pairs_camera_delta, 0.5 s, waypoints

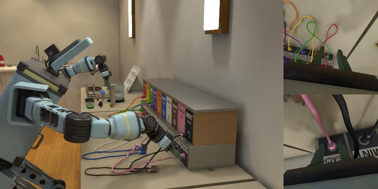R 162 270 1270, 69 67 27, -21 -18 96, 38. L -236 -52 2046, 26 94 23, -21 -18 96, 38. Base. Camera 557, -1 -98 -19

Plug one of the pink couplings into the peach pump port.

R: position x=-18 y=-6 z=-6 rotation rx=-0.2 ry=-0.1 rz=+0.0 grip=+1 | L: position x=+1 y=+0 z=+0
